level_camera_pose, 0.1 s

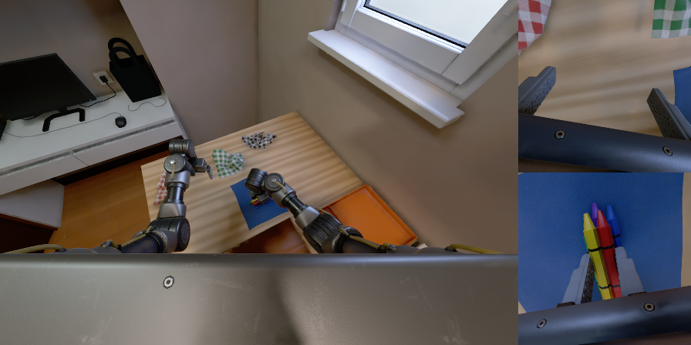R 14 789 341, 13 99 6, 45 0 -89, 26. L -291 716 423, 0 100 0, 100 0 0, 110. Base. Head 0 58. Camera 830, 0 85 53, 100 0 0
R503697335513599506545500411026 L427679356500600500600500500110 B500500500 E500500

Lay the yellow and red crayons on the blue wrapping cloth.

R503697335512599506546500411024
